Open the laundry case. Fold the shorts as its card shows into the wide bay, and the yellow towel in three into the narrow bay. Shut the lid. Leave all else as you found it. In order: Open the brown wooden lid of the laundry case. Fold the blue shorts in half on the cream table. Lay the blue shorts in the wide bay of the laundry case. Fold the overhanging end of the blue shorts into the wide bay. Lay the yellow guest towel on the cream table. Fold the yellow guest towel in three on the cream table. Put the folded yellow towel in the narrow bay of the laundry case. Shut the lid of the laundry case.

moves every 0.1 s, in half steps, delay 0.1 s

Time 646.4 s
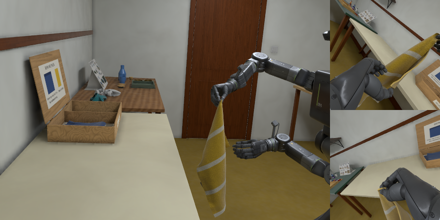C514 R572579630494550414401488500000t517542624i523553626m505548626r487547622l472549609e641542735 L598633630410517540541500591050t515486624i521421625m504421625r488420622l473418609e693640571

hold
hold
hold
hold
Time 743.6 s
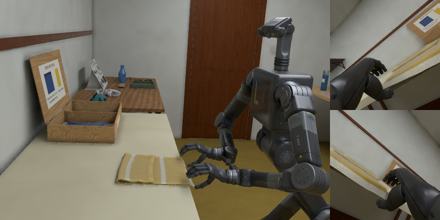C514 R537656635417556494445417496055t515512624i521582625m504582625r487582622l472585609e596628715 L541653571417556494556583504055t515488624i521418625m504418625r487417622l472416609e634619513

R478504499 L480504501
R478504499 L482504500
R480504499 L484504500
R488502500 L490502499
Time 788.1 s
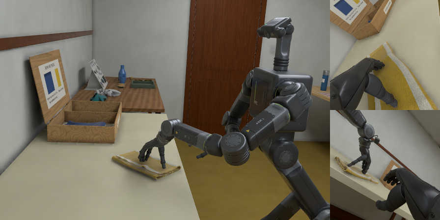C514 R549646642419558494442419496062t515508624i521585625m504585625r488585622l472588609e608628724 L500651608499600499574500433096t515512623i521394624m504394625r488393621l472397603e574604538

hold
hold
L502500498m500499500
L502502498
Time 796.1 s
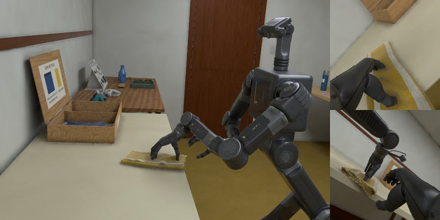C514 R549646642419558494442419496062t515508624i521585625m504585625r488585622l472588609e608628724 L513651627500600500599500489096t517509622i521402626m504393625r488393621l472397603e577616556

L508502513500494498500i500503501
L508502513500494498500
L508502511502494498500i501504501
L509502509500494500500
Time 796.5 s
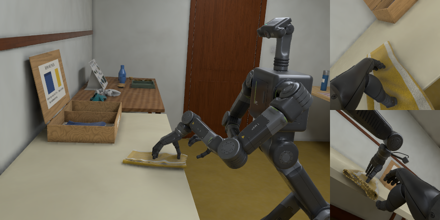C514 R549646642419558494442419496062t515508624i521585625m504585625r488585622l472588609e608628724 L515651630500600500600500493096t517509622i520402626m504393626r488393621l472397603e577617559

L509502509500494500500
L510502511500494498500
L510502511502494498500
L509502509500494498500
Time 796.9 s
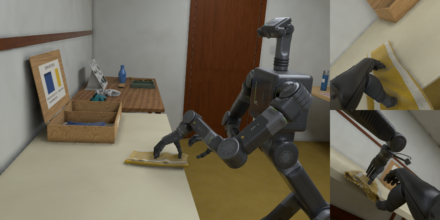C514 R549646642419558494442419496062t515508624i521585625m504585625r488585622l472588609e608628724 L516651632500600500600500498096t517509622i521403626m504393626r488393621l472397603e577618562

L507502509500494498500
L507502507i500502500m501501499
L504502503500498498500
hold
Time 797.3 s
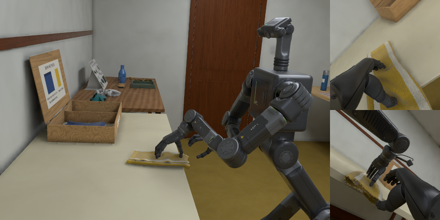C514 R549646642419558494442419496062t515508624i521585625m504585625r488585622l472588609e608628724 L517651633500600500600500502096t517509622i521403626m505394625r488393621l472397603e578618564

hold
Li499503501m500500501
hold
L500494498i499504501m499500501
L499476496t500499501
L501460490502504500500t499500501
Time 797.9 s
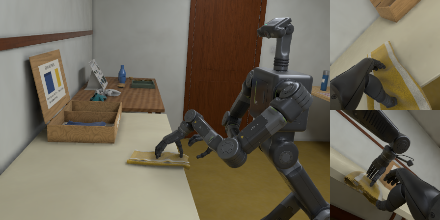C514 R549646642419558494442419496062t515508624i521585625m504585625r488585622l472588609e608628724 L517650633500600500600500502095t517509622i520404627m504394626r488393621l472397603e577618564

L501456478503508504500t498503501i500497500
L503460465501510508500i501490498
L505466459501510508500i501490498
L504468457501510510500i501493498
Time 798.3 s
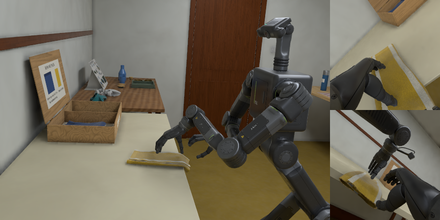C514 R549646642419558494442419496062t515508624i521585625m504585625r488585622l472588609e608628724 L518642628497600501600503496096t515512623i521399626m504394626r488393621l472397603e577617557

L504470455501510510500
L504470455501512510500e510488442
L506472455501512510500e510486442
L504470455501512510500
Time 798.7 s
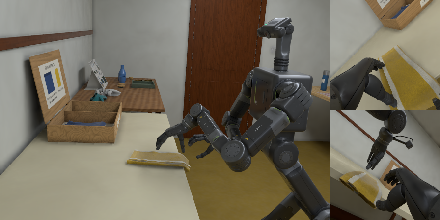C514 R549646642419558494442419496062t515508624i521585625m504585625r488585622l472588609e608628724 L518636619490599502599511488096t515512623i521395624m504394626r488393621l472397603e579615545

L504470455501510510500
L503474461501510508500
L503486477
hold
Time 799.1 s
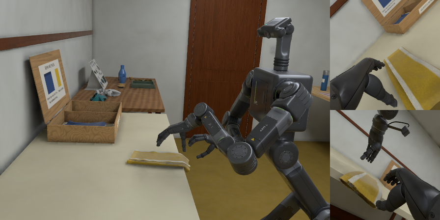C514 R549646642419558494442419496062t515508624i521585625m504585625r488585622l472588609e608628724 L519631611483599504597517481096t515512623i521394624m504394626r488393621l472397603e582613536

hold
hold
hold
hold
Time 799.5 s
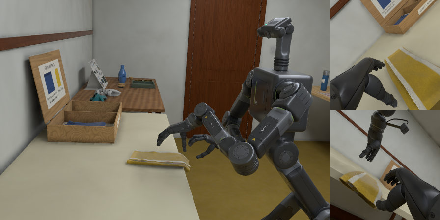C514 R549646642419558494442419496062t515508624i521585625m504585625r488585622l472588609e608628724 L519631611484599504597517481096t515512623i521394624m504394626r488393621l472397603e582613536

L498500500
hold
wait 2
R499504492500502500500t500497500i500504500m500504500r500504500l501502500 L502492486500498502500t500492501i500504501m500504499r500505500l500504502
R498508484500504500500t500491500i500509500m500509500r500509500l501507498 L504486473501498504500t500486501i500510501m500510499r500511500l500508504
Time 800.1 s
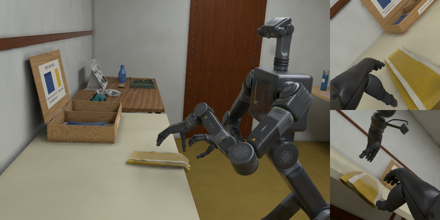C514 R549646642419558494442419496062t515508624i521585625m504586625r488586622l472588609e608628723 L519631611484599504597517481096t515512623i521395624m504394626r488393621l473397603e583613536

R499508478500504502500l500507498 L505484465501498506500t500485501i500512501m500511500r500512500l500510505
R499508478500504502500l500505498 L508486467501498506500t500488500i500512500m500513500r500512500l500511503
R497510480500504502500 L508484467501498506500t500488500i500511500m500513501r500513500l500512502
R498510482500506500500 L506484467501498506500t500494500i500511500m500512500r500512500l500507501
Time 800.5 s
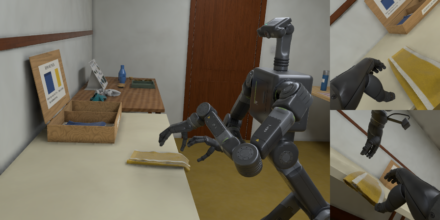C514 R548649637418557497443418498079t515500624i521594625m504594625r488594622l473594607e608632718 L520628604480598504596521483070t515494624i521410626m504408625r488408621l473411609e586612529

R498508482500506500500 L504484469t500494500i500509500m500510500r500505500l500504500
R497508480 L506484469501500504500t500496500i500504500m500505500r500505500
R497510480500504502500 L506484467501498506500t500497500m500501500
R498508482500504502500 L506484469501498506500t501485498i500508499m500504499
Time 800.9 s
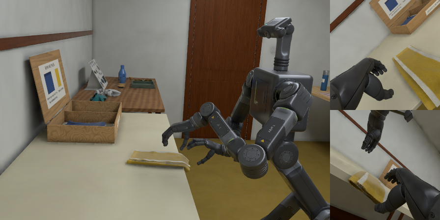C514 R548651634418557499443418500080t515499624i521594625m504594625r488594622l473593608e609634712 L521625597476597504596524484053t515487624i521419626m504419625r488418621l473418609e590610524

R498508482500506502500 L506484469501498504500t500499500i500501500m500501500e518484469
R496508482 L506484467501498504500t500489498i500507499m500504499e518482467
R492510487 L506484467501498506500t499507500i500497500m500499500
R487510494500502500500 L506486469501498506500t499505500
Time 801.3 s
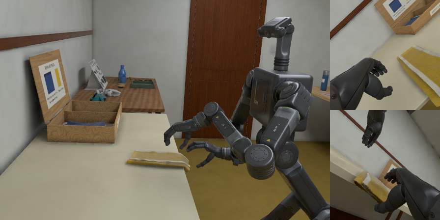C514 R547653630417556502444417501080t515499624i521594625m504594625r488594622l473593608e609636707 L522622590472596504595528486040t515478623i521424625m504422625r488420621l473418609e594607517

R482508498 L504484469501498506500
R482508498 L504484471501498504500t500503501
R482508498 L506484469499498504500
R482510498 L506484469499498504500
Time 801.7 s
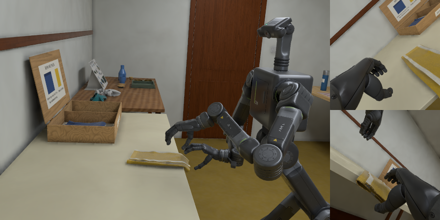C514 R543655629417556503444417502080t515499624i521594625m504594625r488594622l473593608e607636705 L523618584469595505594532487050t515485624i521421625m504421625r488420621l473418609e599605512

R480508499e483496496 L506484469501498506500
R480508499 L506484469501498506500
R480508499 L506484469501498506500
R482508500 L504484471
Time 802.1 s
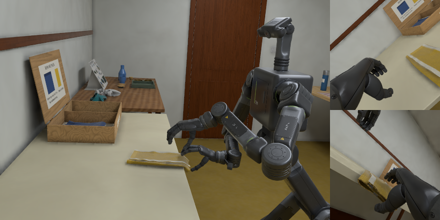C514 R539657628417556503444417502080t515499624i521594625m504594625r488594622l473593608e605636704 L524615577464593504593536488050t515486625i521421625m504421625r488420621l473418609e604601506

R480504503 L504484469501498504500
R480502503 L506484469501498506500
R478502503 L506484469501498506500
R478502501 L506484469501500506500
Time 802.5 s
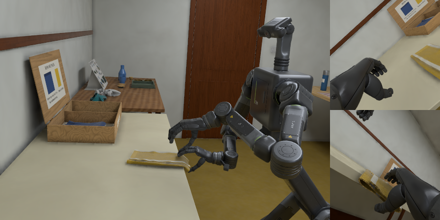C514 R535658628417556503444417502080t515499624i521594625m504594625r488594622l473593608e603636703 L525612570461592504591539490050t515486625i521421625m504421625r488420621l473418609e610597501

R478502501 L504484471501498504500
R480502503 L504486473501498504500
R488502504 L502490484
R496500503
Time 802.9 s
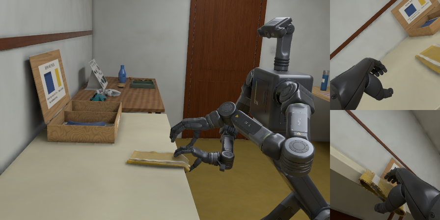C514 R531659629417556503444417502080t515499624i521594625m504594625r488594622l473593608e601635703 L526609564458591504590542491050t515486625i521421625m504421625r488420621l473418609e616592497

L500498502
hold
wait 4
R498500502 L499498504
hold
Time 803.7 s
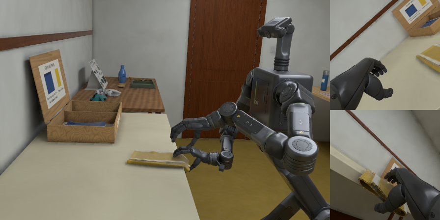C514 R531659629417556503444417502080t515499624i521594625m504594625r488594622l473593608e601635703 L527609564458591504590542491050t515486625i521421625m504421625r488420621l473418609e616592497

hold
hold
R503496504t500507500i500492500m500494500r500496500l499495502
R504492503t500513500i500487500m500489500r500490500
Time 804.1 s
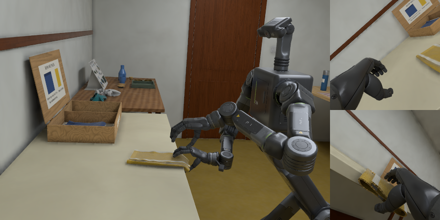C514 R531659629417556503444417502077t515500624i521592625m504593625r488594622l473592608e601635703 L526609564458591504590542491050t515486625i521421625m504421625r488420621l473418609e615592497

R506490503t500513500i500493500m500488500r500489500l500495501
R506490501t500505500i500494500m500495500r500491500l500496500
R504492501i500499500l500497500
R502490502t501514499i500490500m500497500r500494500l500493500
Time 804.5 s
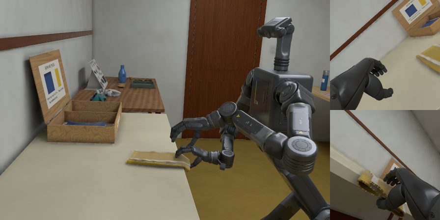C514 R532657629417556503444417502057t515511624i521582625m504583625r488582622l472585609e602635703 L526609564458591504590542491050t515486625i521421625m504421625r488420621l473418609e615592497

R501488504t502530494i500484498m500492498
R501488504t499500500i500500501m500498500r500500499l500500499
R500490502t499489501l500502500
R500488502t499482502i500509501r500503500
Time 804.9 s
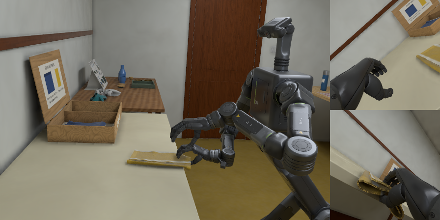C514 R532655629417556503444417502044t515520624i521577626m504580625r488580621l472582609e602635704 L526609564458591504590542491050t515486625i521421625m504421625r488420621l473418609e615592497

R500488502t500493501
R498488502
R498488502t500501500
R500488502t500501500
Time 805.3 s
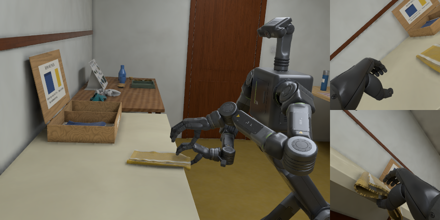C514 R532652629417556503444417502053t515513625i521580625m504581625r488581622l473583610e602635704 L526609564458591504590542491050t515486625i521421625m504421625r488420621l473418609e615592497

R500488502
R500490502e492496503
hold
hold
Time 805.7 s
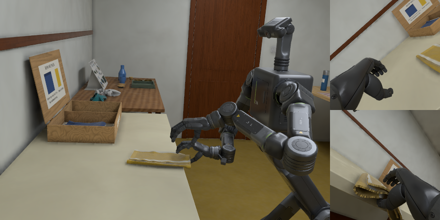C514 R533651629417556503444417502052t515513624i521580625m504581625r488581622l473583610e601634705 L526609564458591504590542491050t515486625i521421625m504421625r488420621l473418609e615592497

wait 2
R500494500t500502500i500498500m500498500r500498500l500499500
R502490500t500505500i500495500m500495500r500495500l500497500
R502490502r500495500l500497500
R502492502t500505500i500495500m500495500r500495500l500497500
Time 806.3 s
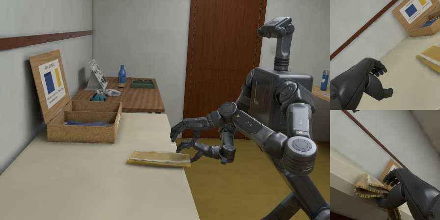C514 R533649629417556503444417502046t515516625i521577625m504578625r488578622l473581610e601634705 L526609564458591504590542491050t515486625i521421625m504421625r488420621l473418609e615592497

Rt500504500i500495500m500495500r500495500l500497500
R500496502t500504500i500495500m500495500r500495500l500497500
Rt500504500i500495500m500495500r500494500l500497500
Rt500505500i500495500m500495500r500494500l500497500
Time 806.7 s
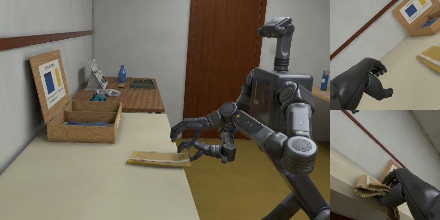C514 R533649629417556503444417502036t515521625i521571625m504571625r488572622l473577610e601634705 L526609564458591504590542491050t515486625i521421625m504421625r488420621l473418609e615592497

Rt500505500i500495500m500495500r500494500l500496500
Rt500505500i500495500m500495500r500494500l500496500
Rt500505500i500495500m500495500r500494500l500496500
Rt500505500i500495500m500495500r500494500l500496500
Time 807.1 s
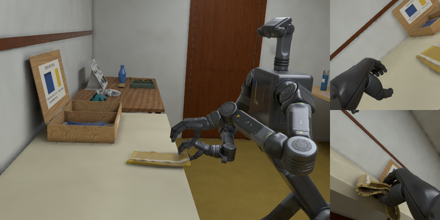C514 R533649629417556503444417502024t515526625i521565626m504565625r488564622l472572610e601634705 L526609564458591504590542491050t515486625i521421625m504421625r488420621l473418609e615592497

Rt500505500i500494500m500495500r500494500l500495500
Rt500505500i500494500m500495500r500494500l500495500
Rt500505500i500494500m500495500r500494500l500494500
Rt499506500i500494500m500495500r500494500l500494500
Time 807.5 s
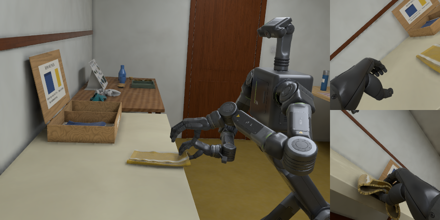C514 R533649629417556503444417502012t516531625i521558626m504559625r488557622l472567610e601634705 L526609564458591504590542491050t515486625i521421625m504421625r488420621l473418609e615592497

Rt499506500i500494500m500495500r500494499l500494500
Rt500507499i500493499m500495500r500494499l500494500
Rt500507499i500491498m500494500r500495500l500494500
Rt500505498m500494499l500494500
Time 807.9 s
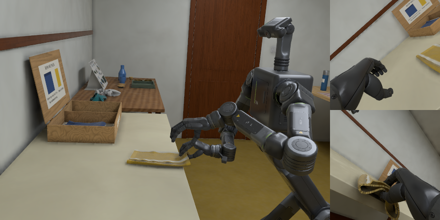C514 R533649629417556503444417502007t516532626i521555627m504554626r487550622l472559610e601634705 L526609564458591504590542491050t515486625i521421625m504421625r488420621l473418609e615592497

Ri500496499m500493499l500494500
Rt500516495i499492497m500496497l501493499
Rt502534488i498484494m501493496
Rt505547477i497477488m501490493
